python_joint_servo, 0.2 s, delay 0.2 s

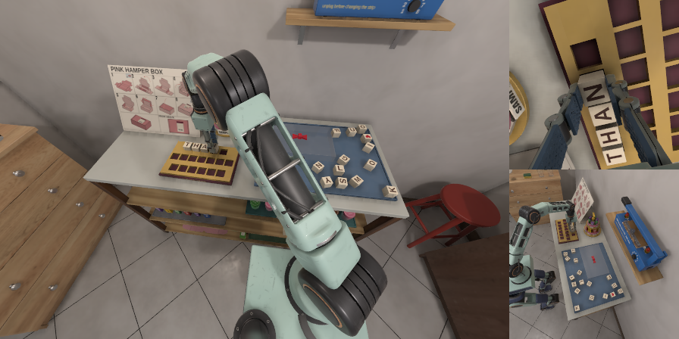R joints -47 49 -13 69 11 63 125, 505 395 880, 0 0 -100, -100 3 0, 33. Torso joints 304. Base. Camera -7 144 1431, 59 7 -81, 12 -99 0
arm.servo_j([-0.818, 0.856, -0.222, 1.205, 0.189, 1.103, 2.190])
arm.gripper.move(0.033)
torso.move(0.304)
base.move(0.000, 0.000, 0.000)

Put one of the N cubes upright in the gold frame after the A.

arm.servo_j([-0.818, 0.863, -0.222, 1.210, 0.190, 1.092, 2.188])
arm.gripper.move(0.027)
